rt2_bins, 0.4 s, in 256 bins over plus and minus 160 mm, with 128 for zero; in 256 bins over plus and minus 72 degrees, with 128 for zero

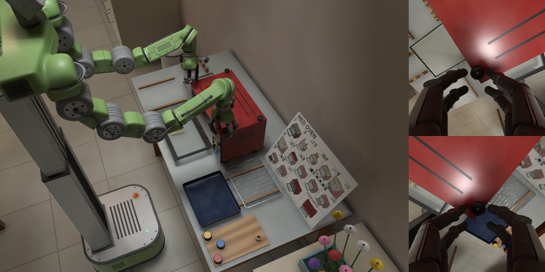R 599 -214 259, 0 0 -100, 61 -79 0, 38, tips 19 -27 146, 18 28 147, -18 26 147, -18 -26 146. L 600 165 259, 0 0 -100, -52 -85 0, 34, tips 18 25 147, 18 -25 146, -18 -24 146, -18 24 147. Base. Camera 197 -1133 1442, 21 60 -77, 93 -37 -5

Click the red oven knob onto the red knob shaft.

0 125 118 146 128 128 147 178 128 128 128 128 128 128 128 128 128 128 128 128 136 141 149 123 126 142 188 128 128 128 128 128 128 128 128 128 128 128 128 128 128 128
